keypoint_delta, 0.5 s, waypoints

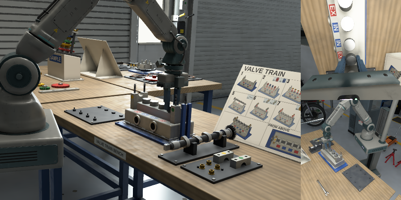R 90 304 1316, 0 100 0, 78 0 62, 32. Base. Camera 1244, 1 21 98, 100 -4 0

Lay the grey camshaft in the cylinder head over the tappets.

R501494501490499492507500505 B500500500
